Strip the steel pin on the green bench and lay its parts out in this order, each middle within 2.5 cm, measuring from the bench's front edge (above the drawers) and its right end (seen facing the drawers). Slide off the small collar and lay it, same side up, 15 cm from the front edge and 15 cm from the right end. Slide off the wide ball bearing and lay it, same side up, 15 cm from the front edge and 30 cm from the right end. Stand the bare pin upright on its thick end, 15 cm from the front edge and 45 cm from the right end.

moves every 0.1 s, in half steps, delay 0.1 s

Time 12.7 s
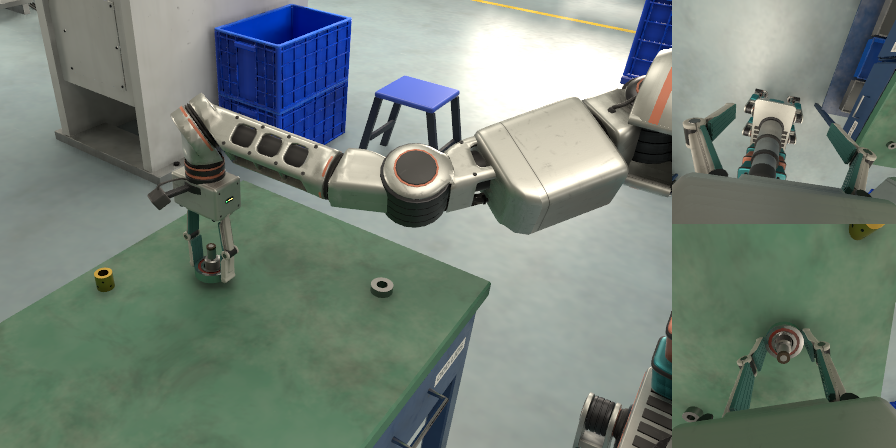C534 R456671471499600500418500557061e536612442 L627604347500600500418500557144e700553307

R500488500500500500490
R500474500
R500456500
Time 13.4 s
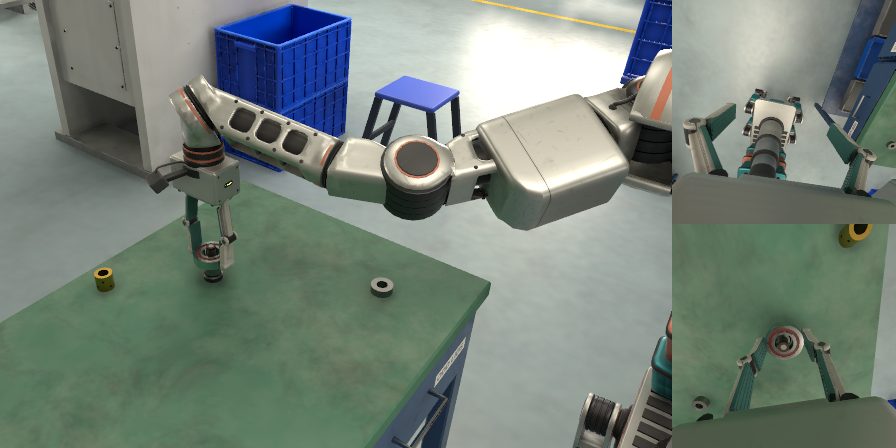C534 R456663471499600500418500557061e535608441 L627604347500600500418500557144e700553307

R501452502
R500472500
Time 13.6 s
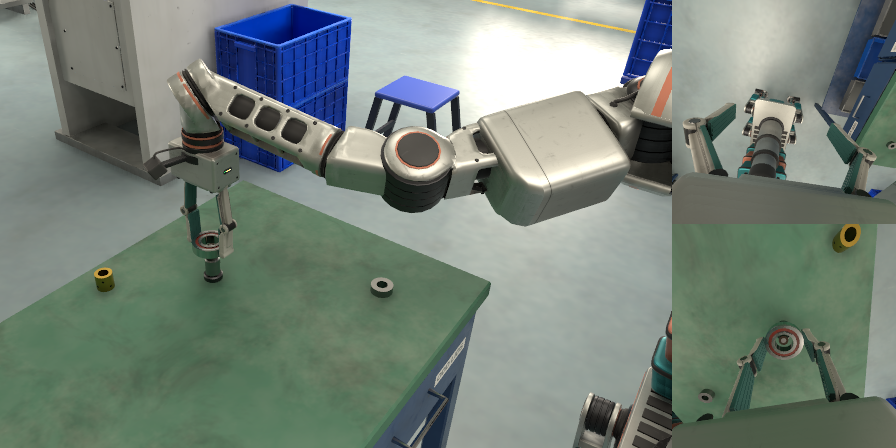C534 R456657471499600500418499557061e534604441 L627604347500600500418500557144e700553307

R499486498
hold
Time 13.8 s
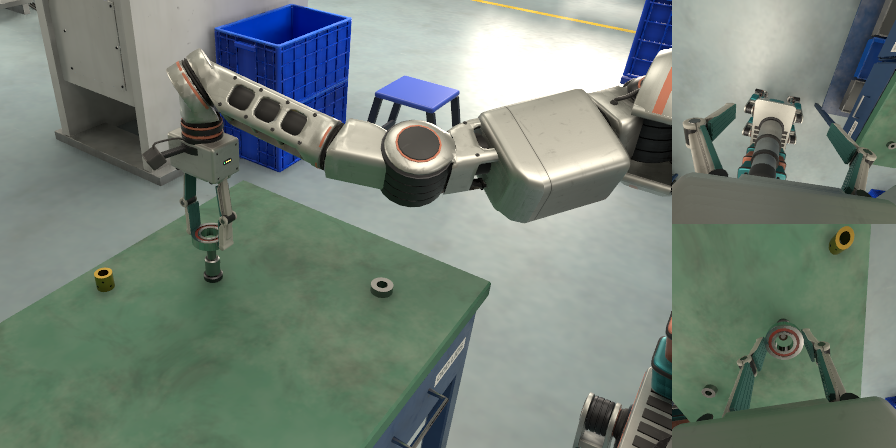C534 R456654471499600499418500557061e534603441 L627604347500600500418500557144e700553307

hold
hold
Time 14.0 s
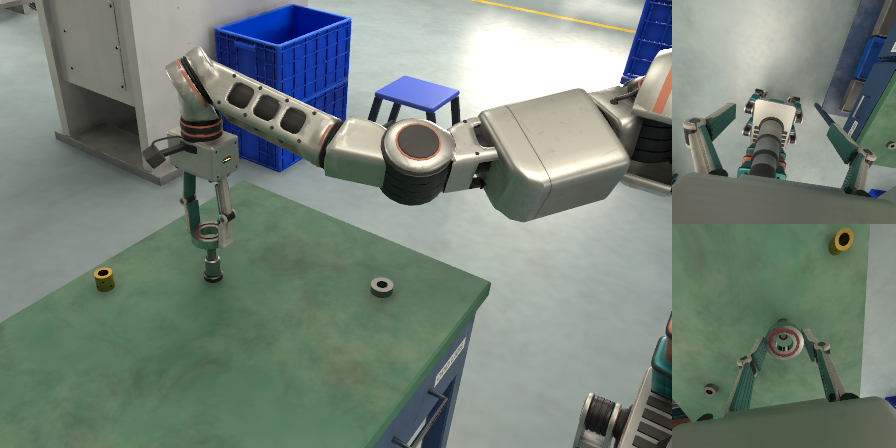C534 R456653471499600500418500557061e534602441 L627604347500600500418500557144e700553307

hold
Re500484492
Re501472487
R503498497
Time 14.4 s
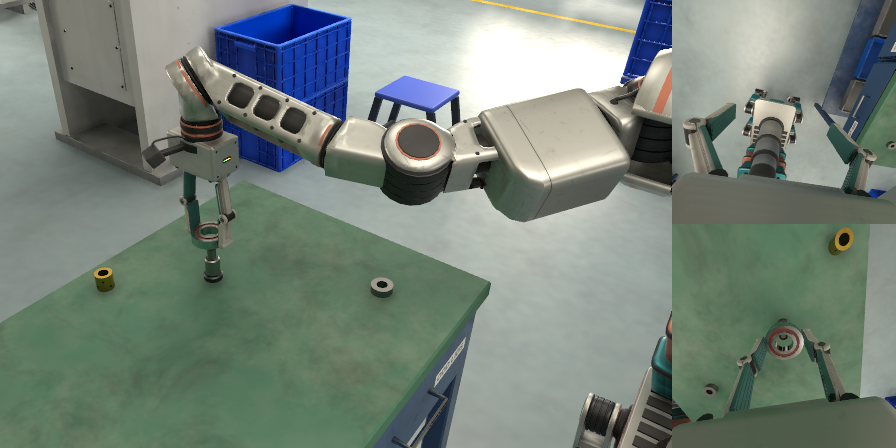C534 R456653471499600500418500557061e534602441 L627604347500600500418500557144e700553307

R512498492
R528498482
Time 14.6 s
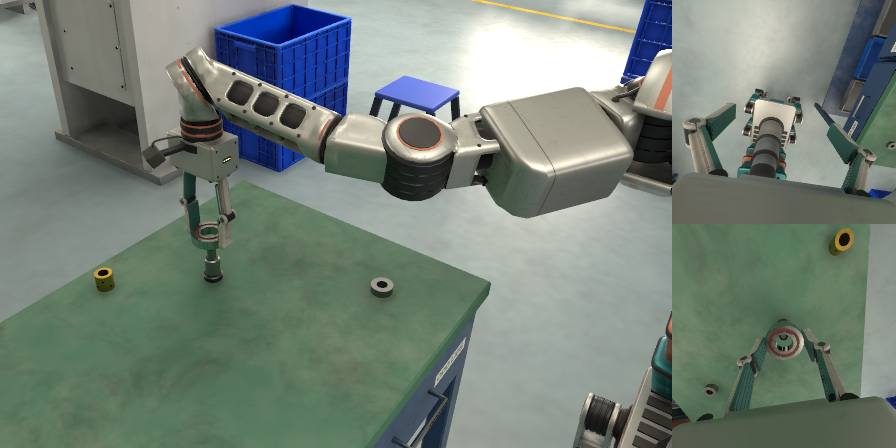C534 R456653471499600499418500557061e534599439 L627604347500600500418500557144e700553307

R552500464e526506416
R574502447
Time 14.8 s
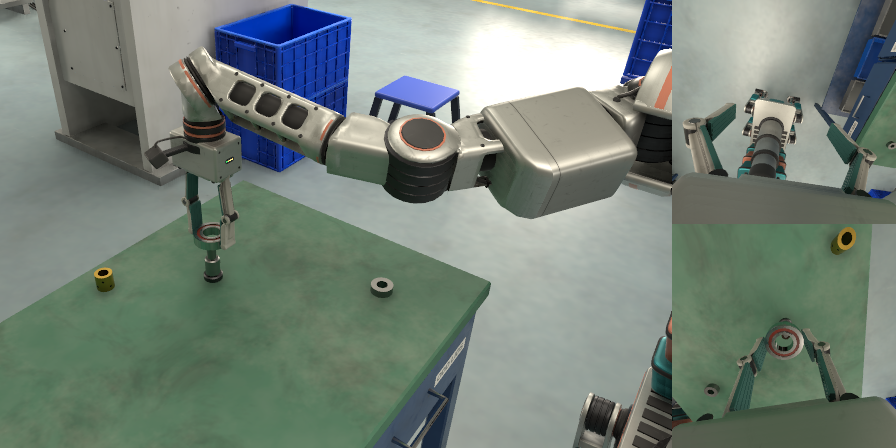C534 R458653470499600499418500557061e535599437 L627604347500600500418500557144e700553307

R593506434501500498500
R604514428
